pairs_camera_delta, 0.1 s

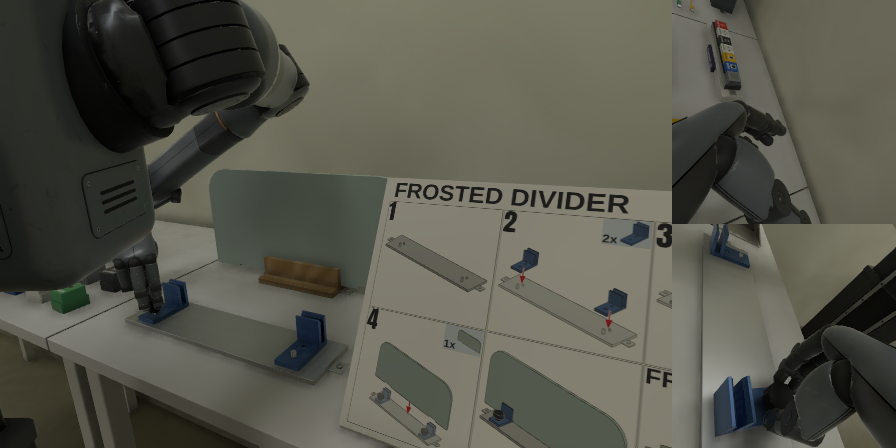R -322 126 753, 7 96 28, 38 24 -89, 28, tips 17 25 124, 26 70 125, 6 68 125, -14 43 56. L -446 -234 849, 79 19 58, 61 -23 -76, 96, tips 17 13 122, 29 -106 123, 6 -107 125, -18 -107 121. Base. Camera 363, -5 -96 -28

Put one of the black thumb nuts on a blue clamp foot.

R: position x=+0 y=-1 z=+2 rotation rx=+0.3 ry=-0.2 rz=+0.0 grip=+3 thumb thumb_x=+0 thumb_y=-2 thumb_z=+0 index index_x=+0 index_y=+1 index_z=+0 middle middle_x=+0 middle_y=+1 middle_z=+0 ring ring_x=+0 ring_y=+0 ring_z=+0 | L: position x=+0 y=+0 z=+1 | base forward=+0 left=+0 turn_left=+0.0
